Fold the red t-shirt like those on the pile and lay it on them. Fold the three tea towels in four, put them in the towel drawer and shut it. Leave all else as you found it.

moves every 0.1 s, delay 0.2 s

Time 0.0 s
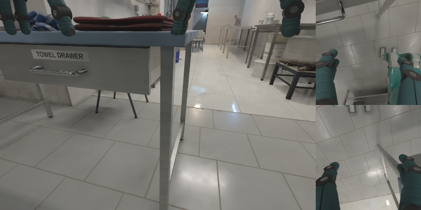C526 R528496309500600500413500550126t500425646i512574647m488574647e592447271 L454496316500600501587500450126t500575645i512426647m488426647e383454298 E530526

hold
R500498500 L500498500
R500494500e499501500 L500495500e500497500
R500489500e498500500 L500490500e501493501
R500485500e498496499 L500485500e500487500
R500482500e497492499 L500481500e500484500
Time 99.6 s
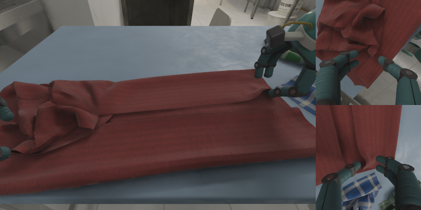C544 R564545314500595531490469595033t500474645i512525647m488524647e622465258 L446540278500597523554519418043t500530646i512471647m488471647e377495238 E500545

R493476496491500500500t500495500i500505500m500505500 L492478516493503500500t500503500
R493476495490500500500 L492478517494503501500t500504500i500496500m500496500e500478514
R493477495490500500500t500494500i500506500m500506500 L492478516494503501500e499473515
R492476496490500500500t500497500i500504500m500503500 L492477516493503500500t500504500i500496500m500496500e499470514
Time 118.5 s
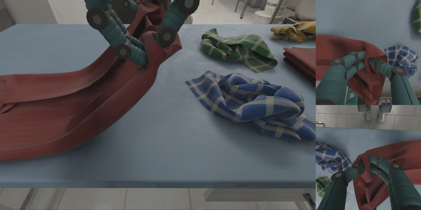C544 R500515289510600500401510490002t500489646i512508647m488509647e569453285 L494514336510600500599490509001t500508643i512489645m488491645e438474284 E500545

L500500500
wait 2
L500499500
hold
L500500500
hold
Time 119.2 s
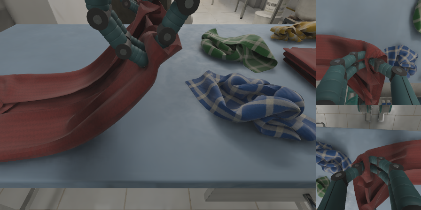C544 R500515289510600500401510490002t500489646i512508647m488509647e569453285 L494514336510600500599490509001t500508643i512489645m488491645e438474284 E500545

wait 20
B500502500
B500504500
B499508500
B499511500
B498514500
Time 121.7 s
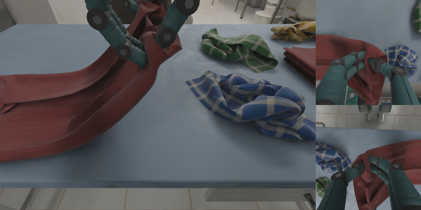C544 R500515289510600500401510490002t500489646i512508647m488509647e568453285 L494514336510600500599490509001t500508643i512489645m488491645e437474284 E500545

B498517500
B498520500
B498522500
B498525500
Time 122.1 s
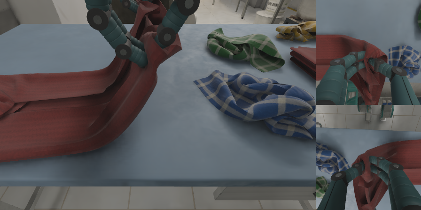C544 R500515289510600500401510490002t500489646i512508647m488509647e569453285 L494514336510600500599490509001t500508643i512489645m488491645e438474284 E500545

B497527500
B497529500
B497531500
B497534500
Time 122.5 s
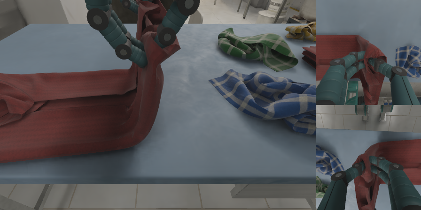C544 R500515289510600500401510490002t500489646i512508647m488509647e569453285 L494514336510600500599490509001t500508643i512489645m488491645e438474284 E500545

B496535500
B496536500
B496537500
B496538499
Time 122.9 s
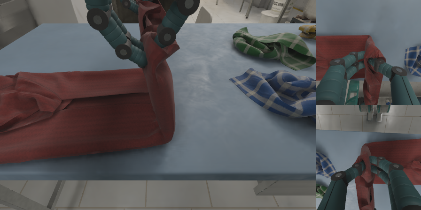C544 R500515289510600500401510490002t500489646i512508647m488509647e569453285 L494514336510600500599490509001t500508643i512489645m488491645e438474284 E500545

B497538499
B497538500
B496538500
B496539500
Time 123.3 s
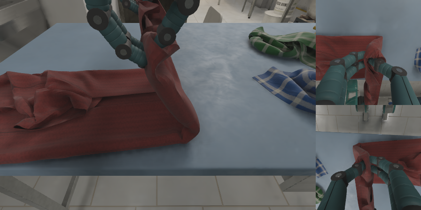C544 R500515289510600500401510490002t500489646i512508647m488509647e567453285 L494514336510600500599490509001t500508643i512489645m488491645e436474284 E500545

B496538500
B496537500
B496536500
B496535500
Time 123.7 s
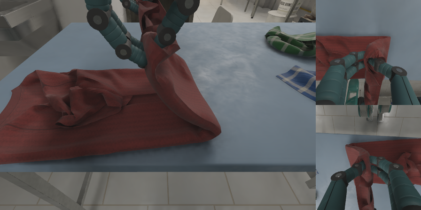C544 R500515289510600500401510490002t500489646i512508647m488509647e569453285 L494514336510600500599490509001t500508643i512489645m488491645e438474284 E500545

B497533500
B497531500
B497530500
B497528500
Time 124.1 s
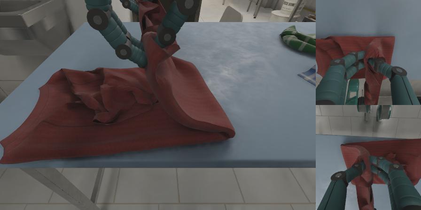C544 R500515289510599500401510490002t500489646i512508647m488509647e567453285 L494514336510599500599490509001t500508643i512489645m488491645e436474284 E500545

B498525500
B498522500
B498520500
B498517500
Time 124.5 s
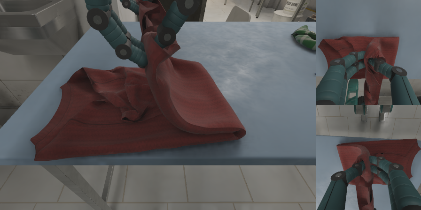C544 R500515289510599500401510490002t500489646i512508647m488509647e569453285 L494514336510599500599490509001t500508643i512489645m488491645e438474284 E500545

B499514500
B499511500
B499508500
B499505500
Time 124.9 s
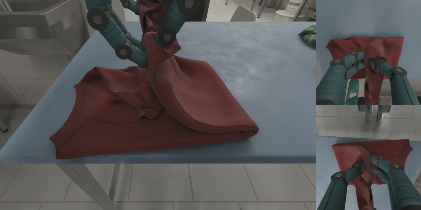C544 R500515289510599500401510490002t500489646i512508647m488509647e569453285 L494514336510599500599490509001t500508643i512489645m488491645e438474284 E500545

hold
hold
hold
hold
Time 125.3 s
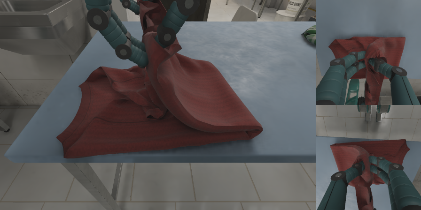C544 R500515289510599500401510490002t500489646i512508647m488509647e569453285 L494514336510599500599490509001t500508643i512489645m488491645e438474284 E500545

hold
hold
hold
hold
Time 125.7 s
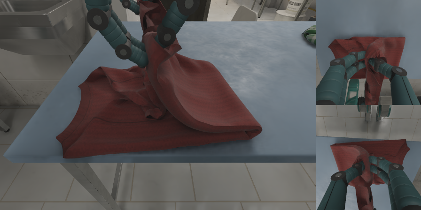C544 R500515289510600500401510490002t500489646i512508647m488509647e569453285 L494514336510600500599490509001t500508643i512489645m488491645e438474284 E500545

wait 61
R493504499500500498500 L493503499500500498500
R486509498500500496500 L486507499500500495500
R482512497500500494500 L482511499500500494500
R482512497501500494500i500480490 L483510498500500495500
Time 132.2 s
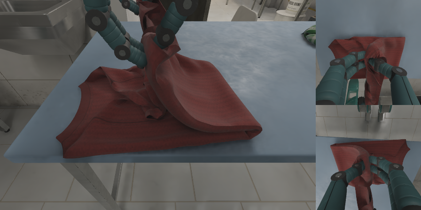C544 R499515288511599500401511490002t500489646i512508647m488509647e567453285 L493515336511599500599489509001t500508643i512489645m488491645e436475284 E500545

R483512498501500495500 L484510498500500495500
R484512498500500495500 L484511499500500495500
R484512497500500495500 L484511499499500495500
R483512497500500495500 L483511499500500494500
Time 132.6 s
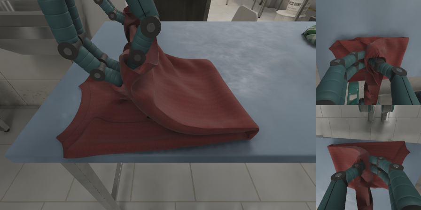C544 R492521287519598500402519490002t500489646i512507647m488508646e554456285 L486519336519598501598481509001t500508643i512489645m488491645e427480281 E500545

R483512497500500495500 L484510498500500494500
R484513497500500495500 L484511498500500495500m500515493
R485515497500500495500 L485513499500500494500
R486518497500500494500 L486517498500500494500
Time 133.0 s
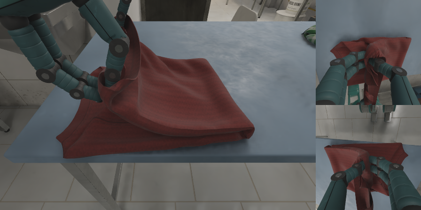C544 R484526286527596500404527490002t500489646i512507647m488508646e542459283 L479524335527596500596473509001t500508643i512490645m488491645e419486277 E500545

R487519497500500493500 L487517498500500494500
R487518498501500494500 L488517499500500493500
R487518498501499494500 L488517499500500493500
R487519497500500494500 L487517499500499493500
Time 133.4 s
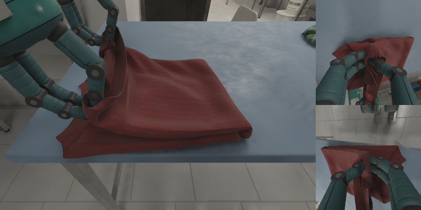C544 R478533285536593500407536491002t500489646i512507647m488508646e530464279 L473530334536593500593465509001t500509643i512490645m488491645e412491272 E500545

R487519497500500493500 L487517499500500494500m500515493
R487518498500500494500 L488516499500500494500
R492511499 L493510499
R498503499500500499500
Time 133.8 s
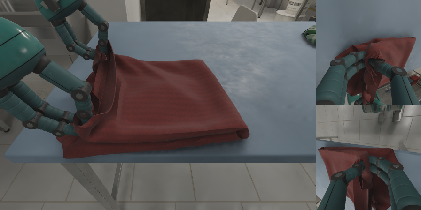C544 R473542284545589500411545490002t500489646i512507647m488508646e517470272 L467538334545589500589455509001t500509643i512490645m488491645e408497267 E500545

L500500500500500500500
L500500500t500481489
hold
hold
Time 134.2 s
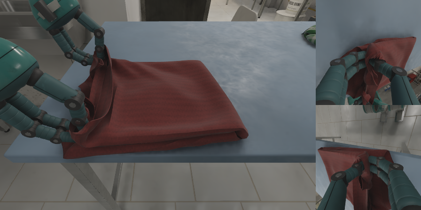C544 R471544284548588500413548491001t500489646i512507647m488508646e513472268 L466541334548588500587452510001t500509643i512490645m488491645e406498266 E500545

hold
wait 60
R498500500 L498500500
R497500500500500501500t500523487i500484491m500484492 L497500500500500501500t500483491i500515493m500514494
R496500499t500511494i500494496m500494496 L496500500t500488494i500511495m500509496
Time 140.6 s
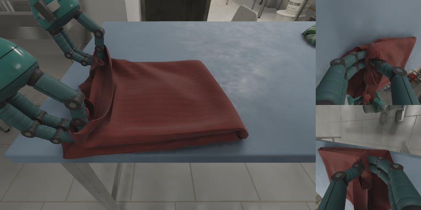C544 R471544284548588500413548491001t500489646i512507647m488508646e513472268 L465541334548588500587452510001t500509643i512490645m488491645e407498266 E500545

R496500499500500502500t500500499i500503500m500502500 L496499500500500501500t500500499i500501499m500499500
R496500499t500493499i500510500m500508500 L496500499500500502500t500508502i500494501m500493502
R496500500500500501500t500495500i500507500m500505500 L496500499t500509503i500493502m500492502
R496500500500500501500t500490500i500511500m500510500 L496500500500500501500t500513502i500490501m500489501
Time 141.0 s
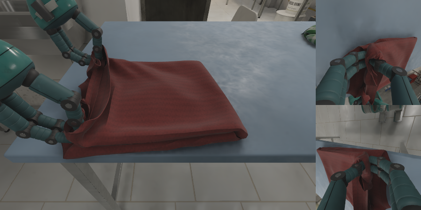C544 R469544283546589500412546490003t500489645i512508646m488510646e512472267 L464541334547588500588454510002t500509643i512490645m488491645e406498266 E500545

R496500500500500502500t500495500i500505500m500505500 L497500500500500501500t500506501i500495501m500494501
R497500500t500493500i500507500m500507500 L497500499500500501500t500506500i500494500m500494500
R497500500500500501500 L496500499500500502500
R493500499500500503500t500496500i500504500m500505500 L493501499500500504500t500504500i500496500m500496500
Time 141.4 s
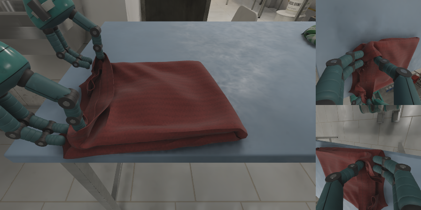C544 R468544283544590500411544490022t500480645i512519646m488519646e512472267 L462541333545589500589456510023t500521646i512481647m488481647e405498266 E500545

R490500499500500506500t500496500i500504500m500504500 L491501499500500505500i500496500m500497500
R489501499500500507500 L489501499500500506500t500502500m500497500
R489501500500500507500t500497500i500503500m500503500 L489501500500500507500t500503500i500497500m500497500
R489501499500500507500e501496502 L490502500500500507500
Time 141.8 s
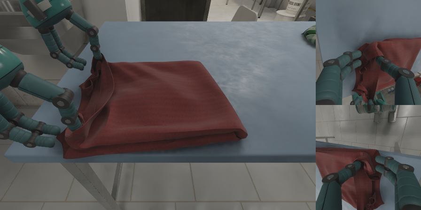C544 R465544283540592500409540490032t500475645i512524646m488524646e512472267 L459541333540592501591460510032t500525646i512476647m488477647e404497265 E500545

R489501499500500506500t500498500i500503500m500503500e501496502 L490502499500500507500t500503500i500497500m500497500
R489501499500500506500i500502500e502499502 L489502498500500506500e496493502
R489501499500500507500t500498500i500503500m500502500 L489502499500500506500t500502500i500497500m500497500
R489500500500500507500t500498500 L489500500500500507500
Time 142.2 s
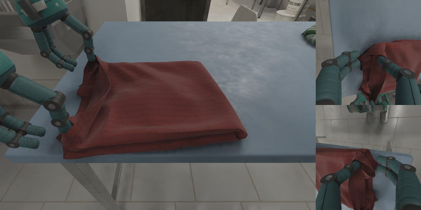C544 R459545283531595500405530490038t500472645i512527646m488527646e512471268 L454542333530595501595470510038t500528646i512473647m488473647e403495266 E500545

R489502499500500507500t500497500i500502500m500502500 L490502499499500507500t500502500i500498500m500498500
R489502499500500507500 L490502499500500506500
R490499500500500506500t500497500i500503500m500503500 L490500499500500506500t500503500i500497500m500497500
R494489502500500506500m500503500 L492491500500500506500
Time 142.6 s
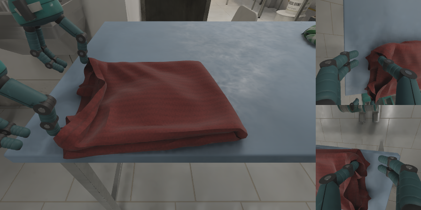C544 R454546282521598500403520490042t500470645i512529646m488529646e514471269 L449542332521598500597480510042t500530646i512471647m488471647e402492267 E500545

R497479504500500505500t500496500i500504500m500504500 L496479503500500506500t500503500i500497500m500497500
R499474506500500505500t500497500 L498474503500500505500t500503500i500497500m500497500
R500474505500500505500t500496500i500504500m500504500 L498475503500500505500t500503500i500497500m500497500
R500474505500500505500 L498475503500500505500t500503500i500497500m500497500
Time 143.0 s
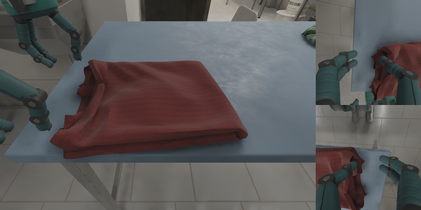C544 R451541283512599500401512490048t500467645i512532646m488532646e517469271 L446538332512599500599488510048t500533646i512468647m488468647e402489268 E500545

R499474505500500505500t500496500i500504500m500504500 L498474503500500505500t500503500i500497500m500497500
R499475506500500504500e509484506 L498475503500500505500t500504500i500496500m500496500
R499476505500500504500 L498477503500500505500i500497500
R500485503 L498486502
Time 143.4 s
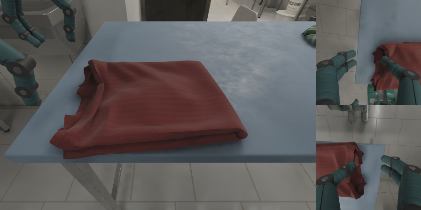C544 R451530285504600501401504490056t500463645i512536646m488536646e522464275 L445527334504600501599496510054t500536646i512465647m488465647e403483271 E500545

hold
L500500500
hold
hold
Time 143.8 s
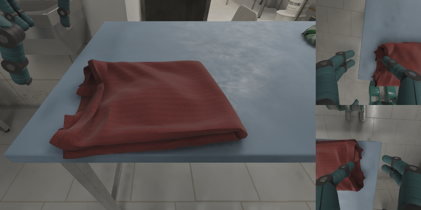C544 R450523287500600500400500490060t500461645i512538646m488538646e524459277 L444520334500600500599500510060t500539646i512462647m488462647e404479273 E500545

hold
hold
L501501500
hold
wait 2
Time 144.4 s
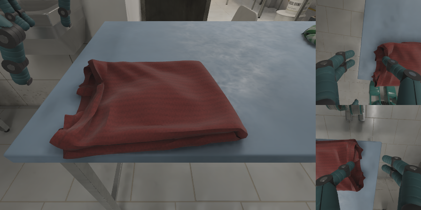C544 R450523287500600501400500490060t500461645i512538646m488538646e524460277 L444520334500600501599500510060t500539646i512462647m488462647e404479273 E500545

B501498500
B502492500
B504485499
B506477499
R502500501500500501500 B507472499
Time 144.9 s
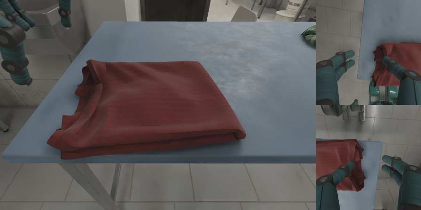C544 R450523287501600501400501490060t500461645i512538646m488538646e524460277 L444521334500600501599500510060t500539646i512462647m488462647e404479273 E500545

B508470498
B508470498
B507472499
B506476499
